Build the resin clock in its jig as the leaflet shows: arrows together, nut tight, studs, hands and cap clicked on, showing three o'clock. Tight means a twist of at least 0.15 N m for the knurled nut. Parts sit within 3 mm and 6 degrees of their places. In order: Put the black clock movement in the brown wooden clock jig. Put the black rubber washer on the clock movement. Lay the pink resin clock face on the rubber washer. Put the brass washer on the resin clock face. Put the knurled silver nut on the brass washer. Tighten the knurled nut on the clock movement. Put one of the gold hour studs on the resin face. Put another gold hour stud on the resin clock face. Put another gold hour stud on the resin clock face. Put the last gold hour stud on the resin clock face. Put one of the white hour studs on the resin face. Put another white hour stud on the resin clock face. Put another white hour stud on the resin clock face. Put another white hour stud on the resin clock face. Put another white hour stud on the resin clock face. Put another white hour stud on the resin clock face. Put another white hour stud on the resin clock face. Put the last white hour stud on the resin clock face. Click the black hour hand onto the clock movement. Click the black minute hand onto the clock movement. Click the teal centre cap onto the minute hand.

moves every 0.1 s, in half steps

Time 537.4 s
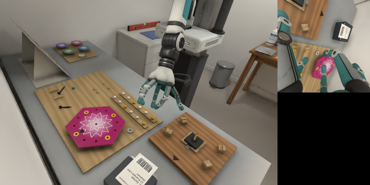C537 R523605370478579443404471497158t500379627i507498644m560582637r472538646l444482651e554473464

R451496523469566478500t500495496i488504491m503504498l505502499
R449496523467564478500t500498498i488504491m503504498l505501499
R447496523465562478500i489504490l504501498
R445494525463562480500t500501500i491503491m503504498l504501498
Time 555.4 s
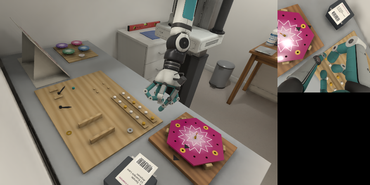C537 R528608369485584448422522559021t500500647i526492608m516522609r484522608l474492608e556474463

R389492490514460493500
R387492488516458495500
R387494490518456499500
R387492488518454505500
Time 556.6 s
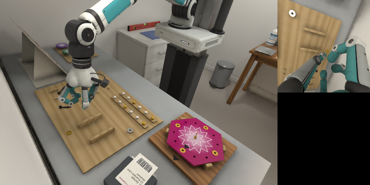C537 R457605362497598480400496494021t500500647i526492608m516522609r484522608l474492608e519510452

R403494492491506513500
R424494494489508511500
R446494497490506509500
R472496498
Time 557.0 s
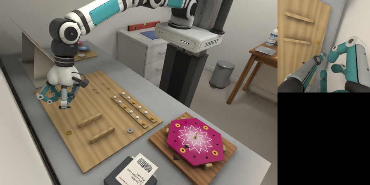C537 R441604360490596474401489499021t500500647i526492608m516522609r484522608l474492608e513522453

R490496501496502502500
hold
hold
hold
hold
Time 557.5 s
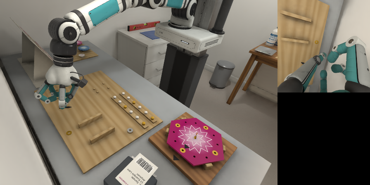C537 R441604360489596473401489499021t500500647i526492608m516522609r484522608l474492608e513522453

hold
R502498504
hold
R502498504
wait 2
R500500504
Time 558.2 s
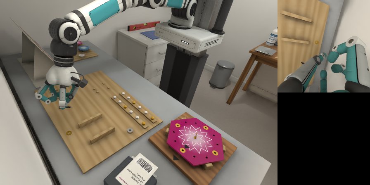C537 R441604360489596473401489499021t500500647i526492608m516522609r484522608l474492608e513522453

R500510504e500518498
R500524504e500534498
R500540504e500548498
R500548504e500552498
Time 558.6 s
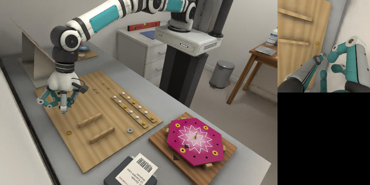C537 R441611360489596473401489499021t500500647i526492608m516522609r484522608l474492608e513527453

R502544504e500548498
R502540504e500548498
R502538502e500550498
R500540502e500550498
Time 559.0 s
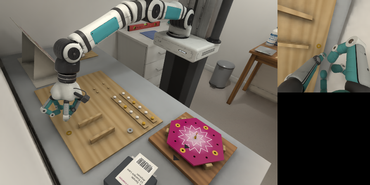C537 R441621360489596473401489499021t500500647i526492608m516522609r484522608l474492608e513537453

R500532504e500542498
R500532504e500542500
R500530504e500542500
R502524504e500540500
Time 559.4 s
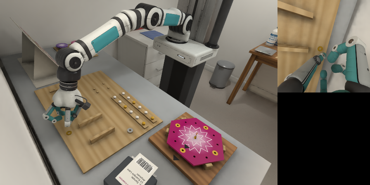C537 R441628360489596473401489499021t500500647i526492608m516522609r484522608l474492608e513545453

hold
R500500504
R500496502
hold
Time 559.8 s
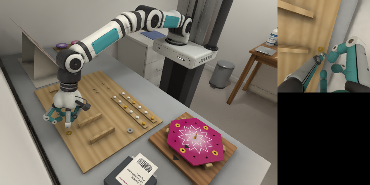C537 R441629360489596473401489499021t500500647i526492608m516522609r484522608l474492608e513547453

hold
R500508504
R500518504
R500528504
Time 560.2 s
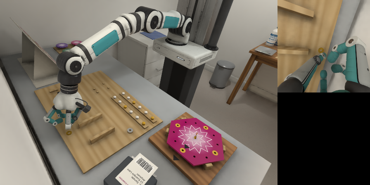C537 R441632360489596473401489499021t500500647i526492608m516522609r484522608l474492608e513548453

R500534502500500502500
R500528504
R500516504
R500508504
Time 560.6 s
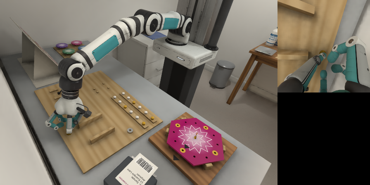C537 R441637360489596473401488499021t500500647i526492608m516522609r484522608l474492608e512551452

R500508502
hold
hold
Rt500499500
hold
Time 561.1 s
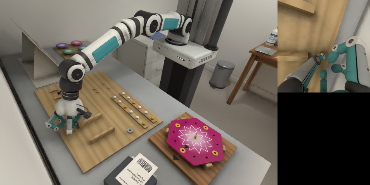C537 R441638360489596473401488499021t500501646i526492608m516522609r484522608l474492608e512552452

hold
R499500510t500498501
R495500516
R491500523
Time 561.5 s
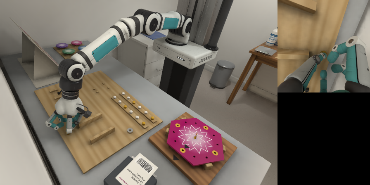C537 R440638362489596473401488499021t500501646i526492608m516522609r484522608l474492608e512551452

R490500527
R490500529
R494500528
R498500528
